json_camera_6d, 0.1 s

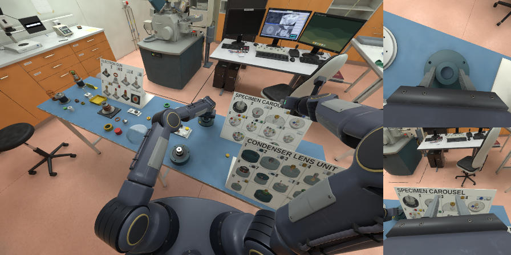R 441 -112 604, 22 -25 94, 96 21 -17, 40. L 106 -64 960, 6 30 95, 99 12 -10, 56. Base. Camera 726, 0 -64 -77
{"right": {"position": [0.441, -0.112, 0.604], "rotation": [0.159, -0.945, -0.285, 0.962, 0.214, -0.172], "gripper": 0.040}, "left": {"position": [0.106, -0.064, 0.960], "rotation": [0.146, -0.946, 0.290, 0.987, 0.121, -0.101], "gripper": 0.056}, "base": [0.000, 0.000, 0.000]}

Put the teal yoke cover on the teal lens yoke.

{"right": {"position": [0.441, -0.113, 0.605], "rotation": [0.159, -0.945, -0.285, 0.962, 0.214, -0.172], "gripper": 0.040}, "left": {"position": [0.106, -0.082, 0.941], "rotation": [0.146, -0.946, 0.289, 0.987, 0.122, -0.101], "gripper": 0.046}, "base": [0.000, 0.000, 0.000]}
